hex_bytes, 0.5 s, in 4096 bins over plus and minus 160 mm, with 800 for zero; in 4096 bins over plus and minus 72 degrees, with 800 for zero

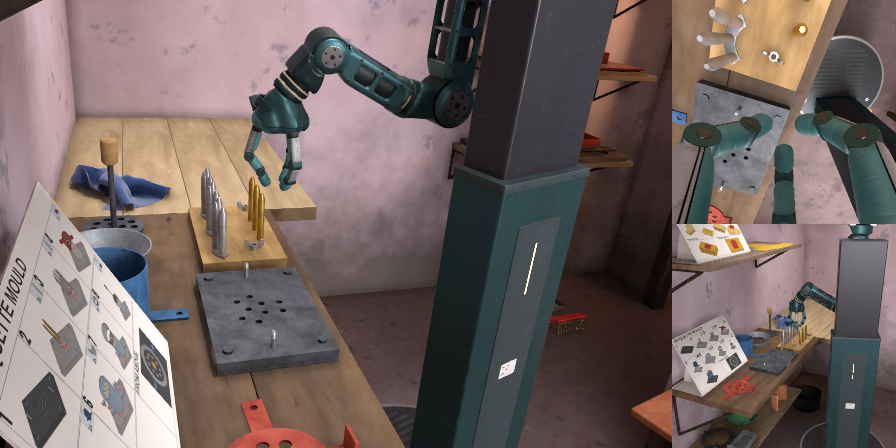R -76 359 1042, 0 100 0, 99 0 11, 25, tips 0 -21 153, 18 10 152, -18 10 152. Base. Camera 539, 3 39 92, 100 -8 0

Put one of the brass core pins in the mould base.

800800800800800800D428008008008008008008008008009237EB70C
